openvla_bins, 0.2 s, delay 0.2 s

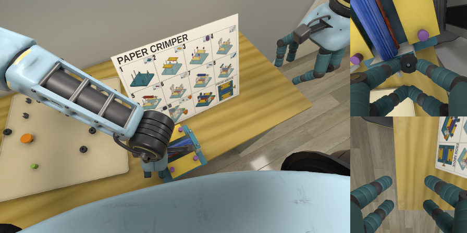R 273 -113 388, 0 45 89, -45 -80 41, 40, tips 19 -28 131, 19 28 131, -19 28 131, -19 -28 132. L -60 133 497, -9 46 88, 8 89 -45, 15, tips 20 15 130, 19 -16 131, -19 -5 126, -19 4 126. Base. Head -13 63. Camera 601, 0 -45 -89

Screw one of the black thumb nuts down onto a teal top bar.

128 128 128 128 128 128 90 128 128 128 128 128 128 128 128 128 128 128 128 128 128 128 128 128 128 1 128 128 128 128 128 128 128 128 128 128 128 128 128 128 128 128 128
